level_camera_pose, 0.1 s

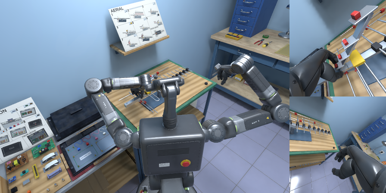R 426 614 818, 0 99 10, 4 -10 99, 28, tips 15 25 124, 24 68 125, 7 68 125, -10 40 66, -21 39 60. L -86 792 918, 1 100 3, 65 1 -76, 21, tips 15 -26 125, 24 -61 126, 7 -62 125, -10 -43 56, -22 -42 51. Base. Camera 1739, -4 66 75, 100 6 0
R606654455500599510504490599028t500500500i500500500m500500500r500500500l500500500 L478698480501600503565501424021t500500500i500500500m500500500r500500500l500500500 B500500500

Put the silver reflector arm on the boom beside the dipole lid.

R606654454500599510504490599028t500500499l500500501 L478698480501600503565501424019r500501500l501501501
